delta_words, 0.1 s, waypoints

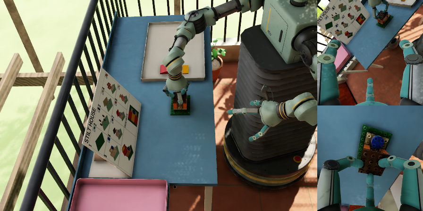R -19 1249 1120, 4 100 3, 95 -3 -31, 38, tips 0 -26 132, 26 15 132, -22 13 132. L 233 1053 821, -68 64 36, 49 2 87, 142, tips 0 82 147, 71 -41 147, -71 -41 147. Base. Camera 1332, -7 76 65, 100 9 0

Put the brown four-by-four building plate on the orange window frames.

R down 1 tipaway 0 close 14t500508495i486492492m511495495 L right 0 B500500500
